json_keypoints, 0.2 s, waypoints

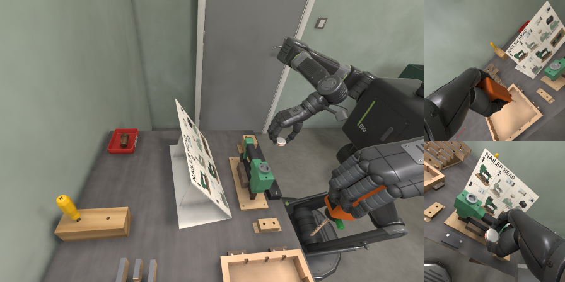R 390 6 233, 0 0 -100, 100 9 0, 30, tips 15 24 124, 21 70 125, 4 69 125, -13 63 122, -27 65 110. L 421 346 418, 0 0 -100, -100 9 0, 36, tips 14 -21 124, 20 -71 125, 3 -72 125, -12 -65 122, -28 -68 109. Base. Camera 678 519 675, -5 -74 -67, -100 -1 8
{"right": {"points": [390.2, 6.0, 352.9, 364.9, 3.9, 232.9, 414.9, 8.6, 232.8], "thumb": [14.7, 23.8, 123.7], "index": [21.2, 69.5, 125.4], "middle": [4.1, 68.7, 125.2], "ring": [-12.7, 62.6, 121.8], "little": [-27.2, 64.8, 109.6]}, "left": {"points": [421.5, 345.7, 538.0, 393.3, 348.7, 418.1, 448.6, 343.5, 417.8], "thumb": [14.2, -21.0, 124.4], "index": [20.1, -71.3, 125.0], "middle": [3.1, -72.1, 125.1], "ring": [-12.2, -65.2, 121.5], "little": [-27.7, -67.7, 109.1]}, "base": [0.0, 0.0, 0.000]}

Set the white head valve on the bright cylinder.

{"right": {"points": [418.7, 47.9, 355.8, 400.9, 46.5, 235.8, 436.1, 49.8, 235.8], "thumb": [15.8, 36.8, 120.7], "index": [20.2, 61.1, 123.3], "middle": [4.3, 65.1, 124.3], "ring": [-12.7, 63.3, 121.8], "little": [-27.1, 64.8, 109.6]}, "left": {"points": [422.1, 347.0, 538.3, 401.5, 349.1, 418.4, 441.7, 345.4, 418.2], "thumb": [18.7, -61.1, 108.4], "index": [20.8, -46.1, 117.0], "middle": [4.1, -57.3, 119.5], "ring": [-12.2, -65.2, 121.6], "little": [-27.6, -67.6, 109.1]}, "base": [0.0, 0.2, 0.000]}
